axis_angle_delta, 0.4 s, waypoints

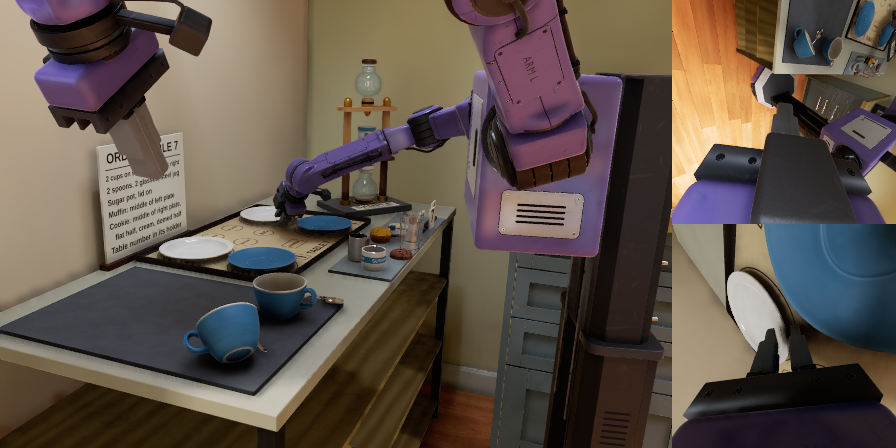R 600 -599 29, 42 -57 -71, -42 57 -71, 20. L 458 481 368, -7 -53 -85, -22 -82 53, 0. Base. Camera 201 1000 464, 15 -95 -26, -99 -16 2

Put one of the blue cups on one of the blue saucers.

right position: -1.9 4.1 4.8; rotation: 0.41 0.71 0.57 3.6
left position: 0.0 0.0 0.0; gripper: 0.0
base: 0.0 0.0 0.0
